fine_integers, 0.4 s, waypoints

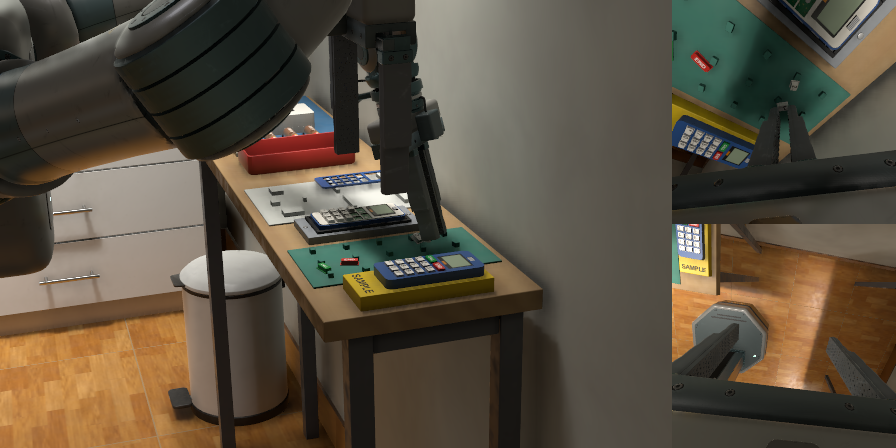R 417 -363 254, 0 0 -100, 0 -100 0, 128. L 628 3 32, 18 -19 -96, 72 69 0, 13. Camera 92 -1325 555, 27 90 -34, 95 -30 -3
41680,-36278,25434,-31396,9,41,12800,62846,276,3171,11306,26619,-1560,1256

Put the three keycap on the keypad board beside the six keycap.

41680,-36283,25443,-31397,44,33,12800,59179,6850,4657,4966,28395,-766,1026
